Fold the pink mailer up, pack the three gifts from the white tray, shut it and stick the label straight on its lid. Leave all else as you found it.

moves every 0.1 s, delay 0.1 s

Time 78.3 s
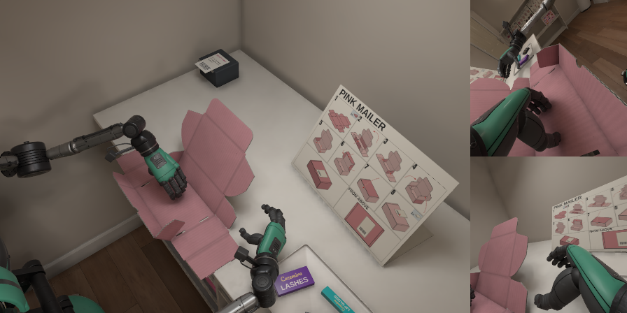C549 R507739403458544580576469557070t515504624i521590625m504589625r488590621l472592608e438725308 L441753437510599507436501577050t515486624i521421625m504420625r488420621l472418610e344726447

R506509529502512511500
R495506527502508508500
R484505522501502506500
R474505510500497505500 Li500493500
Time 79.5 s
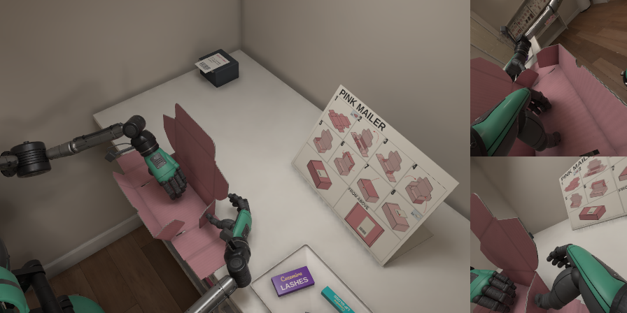C549 R481743416435529570572493570069t515505624i521589625m504589625r488590621l472591608e434730308 L441753437509599507436501577050t515486624i521420625m504420625r488420621l472418610e344726447

R491503507499495502500t501513500i500494500m500497500r500494500l500494501
R494503505t501522498i499489500m500494500r500495500l500495500
R495502504t501521498i499488500m500492500r500494500l500495500e500500496
R494502504500499500500t502524495i500485499m501490499r500495500l500496500 Lt501499500i501493500
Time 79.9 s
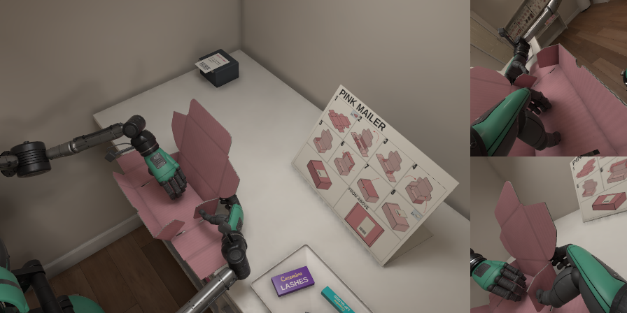C549 R475743419428528563565496576048t515520624i521582625m504584625r488583621l472584609e435729311 L441753437509599507436500577050t515486625i521421626m504420625r488420621l472418610e344726447

R494502503
R494503505t501513497i500486498m500490499r500495500l500495500
R494503506i500487497m500491499r500491500l500491500 Lt501499500
R495502509t500507498i500487497m500491499r500489500l500489500
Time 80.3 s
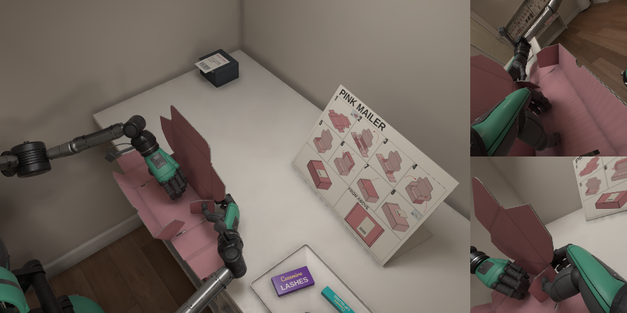C549 R472743420427528563564496576019t516537621i521570624m504573624r488577621l472579609e434730310 L441753437509599507436500577050t515486624i521421625m504420625r488420621l472418610e344726447

R496502511t501509497i500489497m500493499r500490500l500490500
R496502513500500500500t501509497i500489498m500495499r500493500
R497502512500501500500t501508498i499489498m500495500r500495500l500496500 Li501493501
R499502510t501507498i499489498m500496500r500496500l500497500
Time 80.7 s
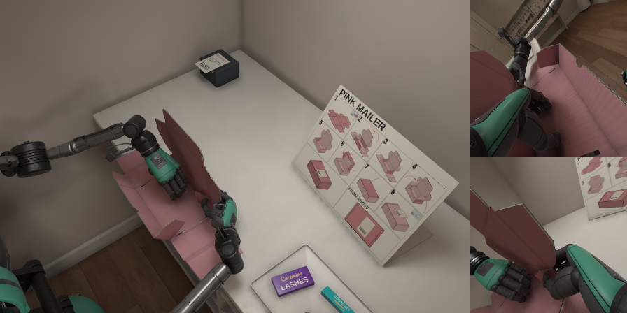C549 R471743423428528563565496576006t516544619i521563623m504565623r488566621l472568610e434730312 L441753437509599507436501577050t515486624i521421625m504420625r488420621l472418610e344726447

R500502509500501500500t501509497m500496500r500497500l500496500
R499503510500501500500t501512496i500491498m500496500r500497500l500496500
R498503510500501500500t501513495i500491498r500497500 Li501492500
R498503509t501514495i500490498m500497500r500497500l500497500 Li501491500
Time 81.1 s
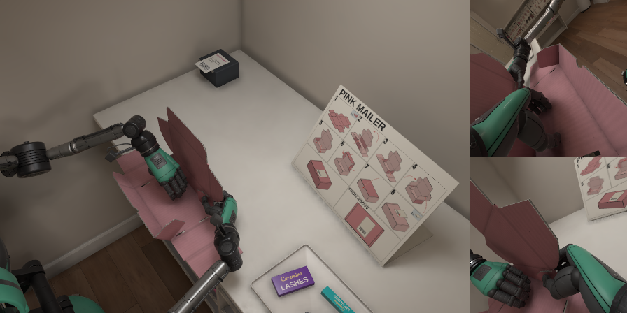C549 R471743425429528565567496574003t516542621i520560623m504560623r488562621l472563610e434730313 L441753437510599507436501577051t515487624i521422625m504420625r488420621l472418610e344726447

Rt501515494i500489497m500497499r500497500 Lt501497500
Rl500498500
Rt501516493i500488496m500497499r500498500l500498500 Li502491501
hold
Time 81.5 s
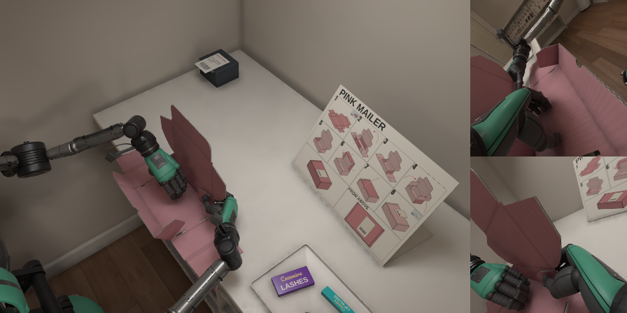C549 R472743425430528566567496574003t516542621i520560624m504559623r488558622l472560610e434730313 L441753437509599507436501577051t515487624i521421625m504420625r488420621l472418610e344726447

hold
Lt500497501
R496503506t501512495i500491497 Li501491501
R496503504t500504499i500497500m500499500
R495503503499498500500t500499500i500501500m500501500 Lt500497501i501490501
R495503501499497500500t500499500i500501500m500501500r500502500l500502500
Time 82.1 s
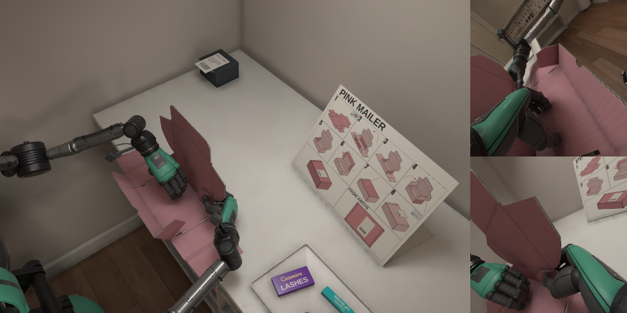C549 R472743425430528566567496574003t516541621i520560624m504559623r488558621l472560610e434730313 L441753437509599507436501577050t515486625i521421625m504420625r488420621l472418610e344726447

R498503499t500501500i500499500m500499500r500501500l500501500
R501502497500498501500t500501500i500499500m500499500l500501500 Lt500499500
R502502497t500498500i500502500m500502500r500502500l500503500 Li501492500
R503503496t500487501i500509500m500509500r500513500l501509500
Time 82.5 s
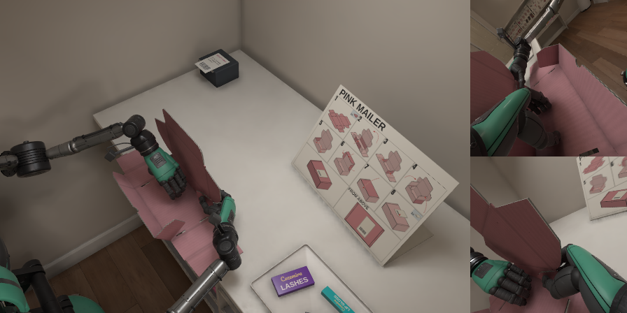C549 R470743424428528563565496576008t516539622i520564625m504562625r488560622l472561610e434730313 L441752438509599507436501577049t515484625i521419626m504420625r488420621l472418610e343726447

R505502495499499501500t500490501i501503499m500503499r500508499l500507500 Lt501500500i501493500
R508502494t500484502i501508500m500508500r500511499l501509500 Lt501500500
R509502494t499487501i501505499r500503500
R512501489t499484501i501512500m500511501r500507500l500510500 L500518500
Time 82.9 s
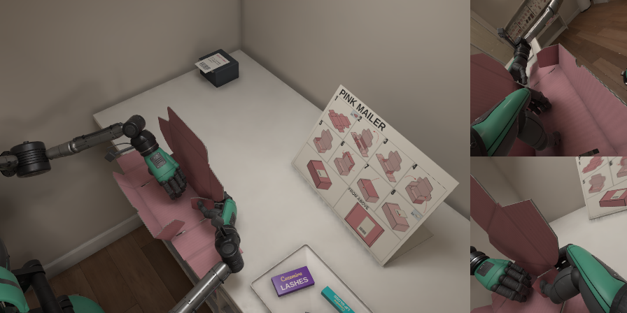C549 R471743422427528562564497577027t516528623i521570625m504568624r487570621l472569610e434730312 L441753437510599507436501577050t515485624i521420626m504420625r488420621l472418610e343726447

R516500483t500496501i500507500m500504501r500502500l500505500 Lt501500500
R521499474500500499500t500495501i500510500m500506501r500507500l500508499
R524498469500500497500t500497500i500508500m500504500r500507500l500507499
R519498471500499494500i500506500r500506500e505492485 Lt500500501
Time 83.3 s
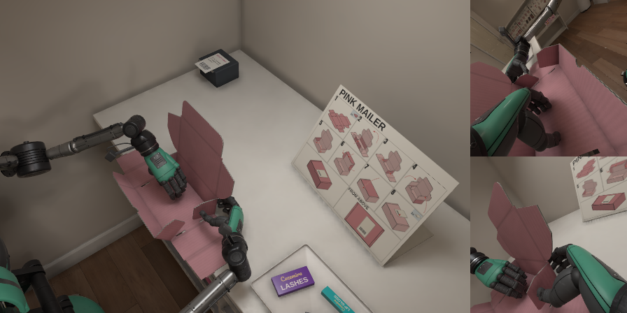C549 R478742413428529563564496576050t515515625i521584625m504578626r487577621l473579609e436728308 L441753437510599506436501577050t515486624i521420626m504420625r488420621l472418610e344726447

R510498477501497491500i500498501l500503500e504493486
R501498485501495487500i500494501m500501500e502496488
R496498489501494484500i500494500
R494499491501494482500 Li501493500
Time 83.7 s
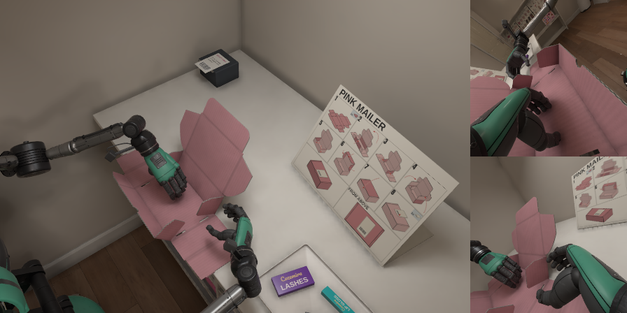C549 R481741404429537560561487579055t515512624i521585626m504581625r487582621l472584609e436726303 L441753437509599507436501577050t515486624i521420626m504420625r488420621l472418610e344726447

R494499492501494482500
R494499492501494482500
R493498492502493482500 Lt500501500
R492498491501493482500
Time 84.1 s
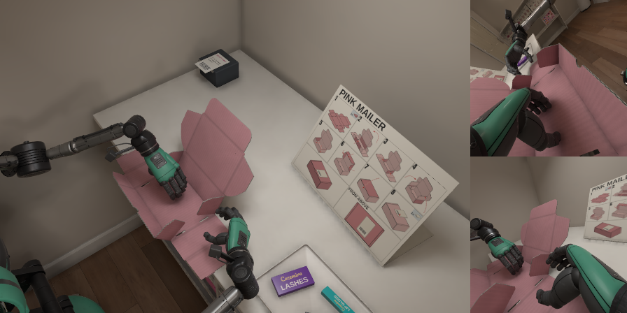C549 R478741400437554556549471583054t515512624i521581625m504581625r487582621l472584609e436726298 L441753437509599507436500577050t515486624i521420625m504420625r488420621l472418610e344726447

R492498491501494482500
R493498491501494482500
R493499491502493482500
R493499491502493482500
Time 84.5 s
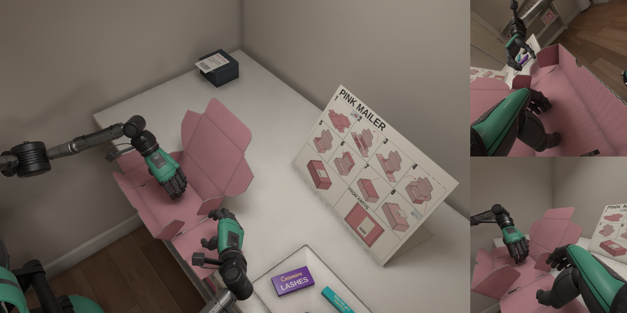C549 R474740396448568552532459585054t515512624i521581625m504581625r487582621l472584609e434725292 L441753437509599507436501577050t515486624i521420625m504420625r488420621l472418610e344726447

R492499492501494481500
R492499492501494482500
R492499491501494482500e497495483 Lt500500501
R492499491501493483500e497494483
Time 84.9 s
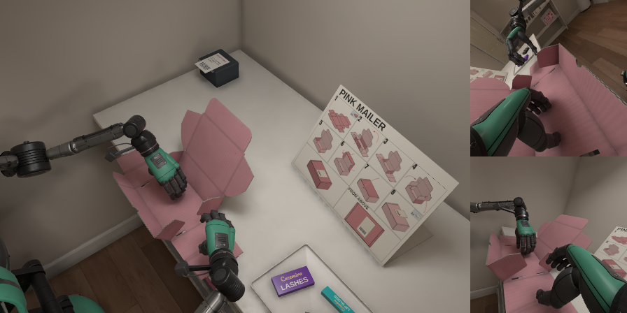C549 R471739392464579550512451586054t515512624i521581625m504581625r487582621l472584609e432725286 L441753437509599507436501577050t515486624i521420625m504420625r488420621l472418610e344726447

R493499491501494483500
R493499492501494484500
R493501492501495485500
R496501494501496489500
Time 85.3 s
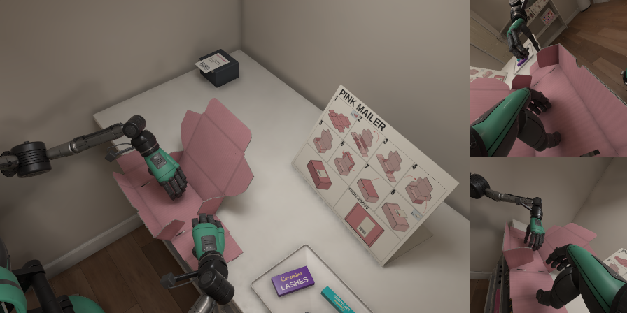C549 R468738387481585549492449586054t515512624i521581625m504581625r487582621l472584609e431722279 L441753437509599507436500577050t515486624i521420625m504420625r488420621l472418610e344726447

R498501497500497493500 Lt500501501i501493501
hold
hold
hold
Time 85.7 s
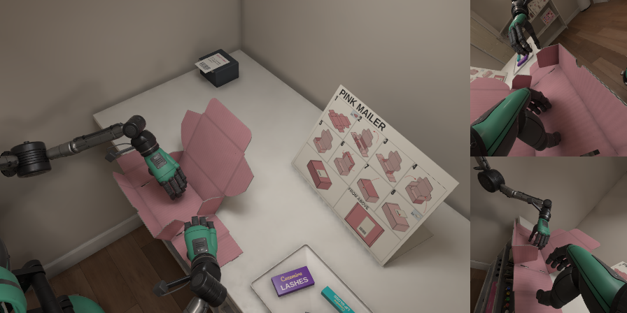C549 R466738385489587549482450585054t515512624i521581625m504581625r487582621l472584609e429721276 L441753437509599507436500577050t515486625i521421626m504420625r488420621l472418610e344726447

Lt500501500
R502502501501500500500t500501500i500499500
R502502501503501501500
R502503501505502501500 Li502493501
R503505501509504502500
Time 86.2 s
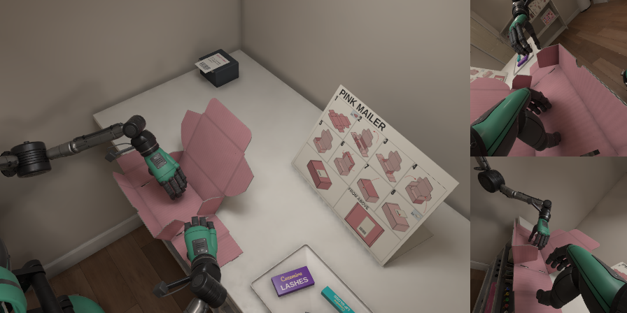C549 R466738385490586551483448584053t515513624i521581625m504581625r487582621l472584609e429722276 L441753437509599507436501577050t515486625i521421626m504420625r488420621l472418610e344726447

R504506500513506502500t500501500r500499500l500499500
R505508499515507502500i500499500m500499500
R506508497514508502500 Li501492500
R508510492511511502500
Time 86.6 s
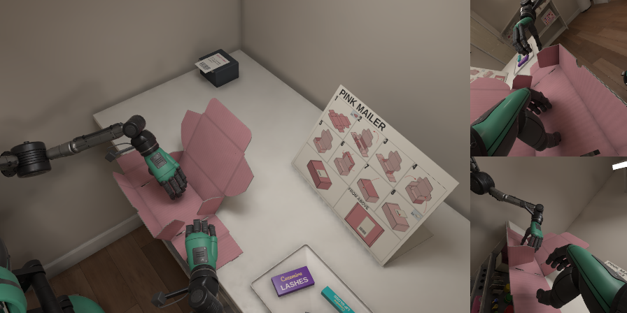C549 R467740385493574567491433574052t515513624i521580625m504581625r487581621l472583609e419731275 L441753437510599507436501577050t515486625i521421626m504420625r488420621l472418610e344726447

R509511485507514501500
R511514478502516500500e473503481
R513515474499518500500e475497478
R513516475498518501500
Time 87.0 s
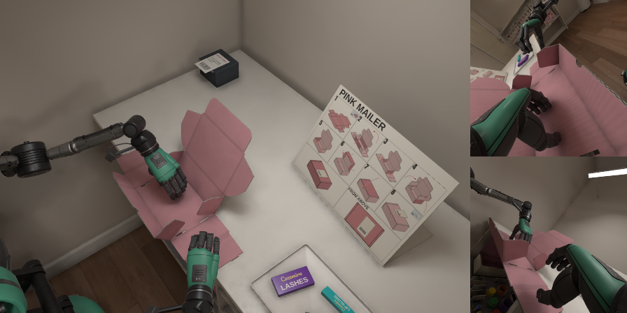C549 R471743379505568573504427568051t515514624i521580625m504580625r487581621l472583609e410734270 L441753437509599507436501577050t515486624i521420626m504420625r488420621l472418610e344726447

R510518479498516501500
R506521490498512500500
R502522502499508500500 Lt500501500i501492500
R498513513499503500500
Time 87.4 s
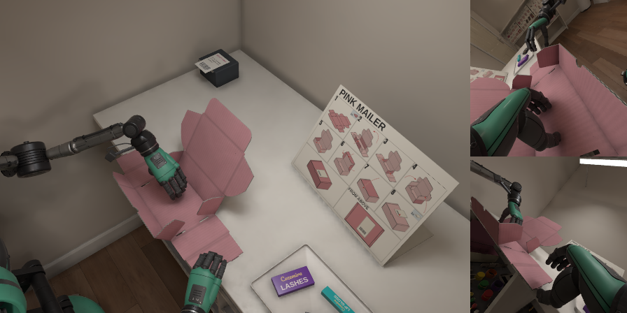C549 R475750370520570569520428567051t515514624i521580625m504580625r487581621l472583609e401733264 L441753437509599507436501577050t515486624i521420626m504420625r488420621l472418610e344726447

R495499520499498500500r500499500l500499500
R494482520498493501500t500505500i500498500m500499500e523486497
R494471517498489501500t501510499i500495500m500497500r500494500l500494500e529481496
R495464517498485501500t501517498i500492499m500495499e532481501
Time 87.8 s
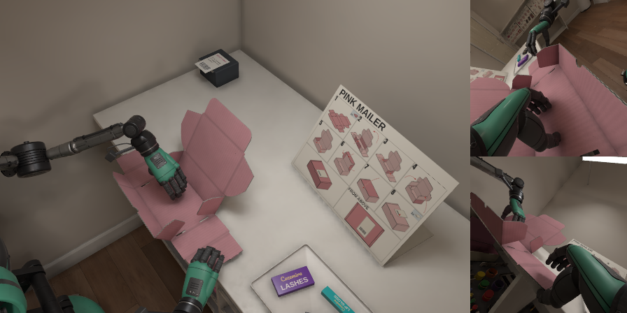C549 R473750376519571568519429568051t515514624i521580625m504580625r487580621l472582609e404732265 L441753437509599507436501577050t515486624i521420625m504420625r488420621l472418610e344726447

R496464519498483501500t501515498i500493499e533486509
R497465523498482501500t500495501i500502500m501500500r500502500l500502500e535488517
R497468526498481500500t499489502i500504501m500501501r500502500l500502500
R496472530498481500500t499488502 Lt500501501
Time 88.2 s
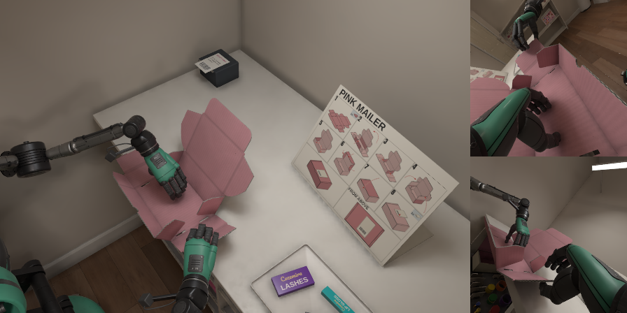C549 R469735383503573569504431573033t515526623i521572624m504575625r487575621l472577609e418726268 L441753437509599507436501577050t515486624i521420625m504420625r488420621l472418610e344726447

R494476534498481500500t500495500i500500501m500499500r500499500l500499500
R491481536497482500500i500499500
R488484537498482500500t501502499i500497500m500497500r500497500l500498500
R486490536498482500500t501513498i500495499r500495500l500495500
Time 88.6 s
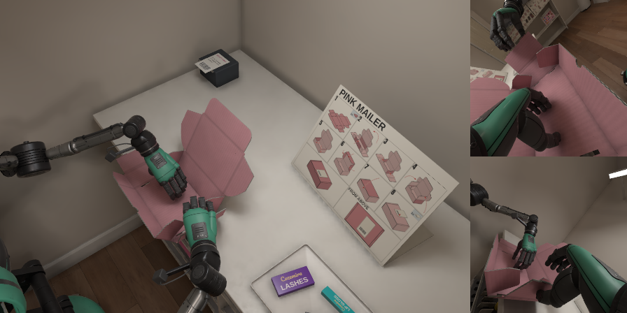C549 R465724396485575564483434573049t515512625i521576626m504576625r487576621l472578609e431724283 L441753437509599507436500577050t515486624i521420625m504420625r488420621l472418610e344726447

R485496534498483500500t502526496i499490498m500495499
R485502531497486499500t501518498i500494499m500498499
R484507529497490499500t500507500m500497500r500496500l500496500
R485513526496495499500t499489502i500505501m500501500r500502500l500502500
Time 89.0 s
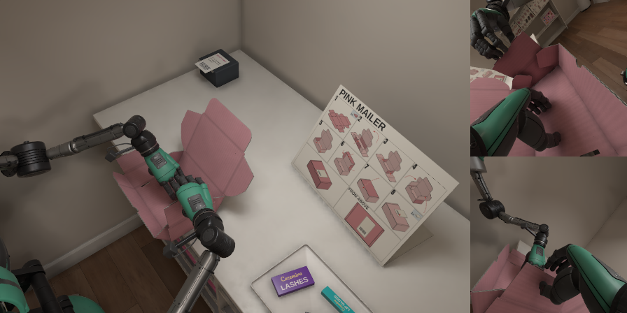C549 R457721409471577557465436569024t516530622i521567624m504572625r487572621l472573609e438724301 L441753437509599507436500577050t515486624i521420625m504420625r488420621l472418610e344726447

R486518523496498498500t498487502i500505501m500501500 Li502493501
R490520518497500498500t499487502m500502501
R494519514498500499500t499491501r500501500
R498515508t500493501
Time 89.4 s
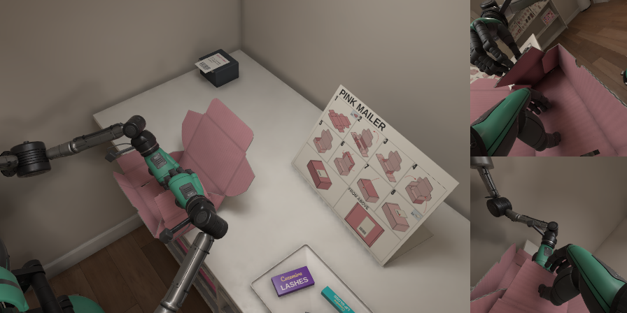C549 R451727418471581551459441570037t514520624i521572625m504573625r487573622l472575609e438725309 L441753437509599507436501577050t515486624i521420625m504420625r488420621l472418610e344726447

R500509505
hold
Rt500495500
Rt501496500
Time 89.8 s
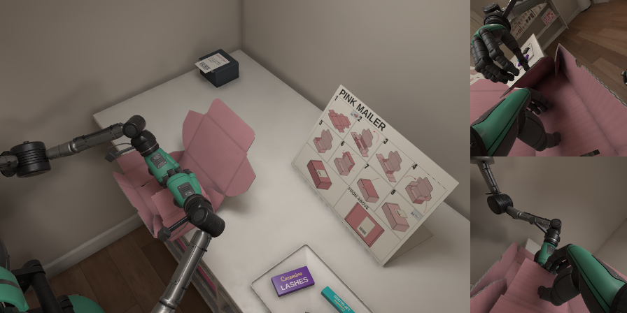C549 R450729419471581550459442570039t514519625i521572625m504573626r487573622l472575609e438725310 L441753437509599507436501577050t515486624i521420625m504420625r488420621l472418610e344726447

hold
R503505501
Rt501497501
Re501499496
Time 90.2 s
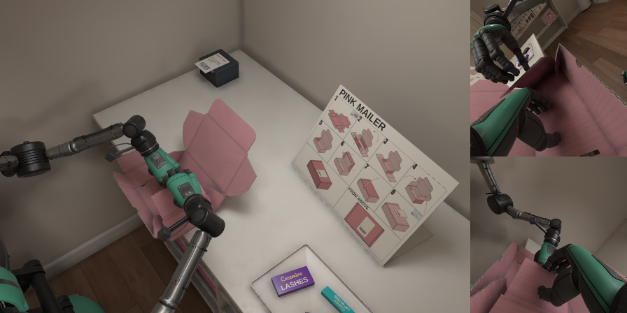C549 R450729419471581550459442570038t515520624i521572625m504573626r487573622l472575609e438725310 L441753437509599507436501577050t515486624i521420625m504420625r488420621l472418610e344726447

R504501498501502501500t501497501 Li501492500
R506496494502502501500
R511491486503502502500
R517488480503503502500t500501500m500499499
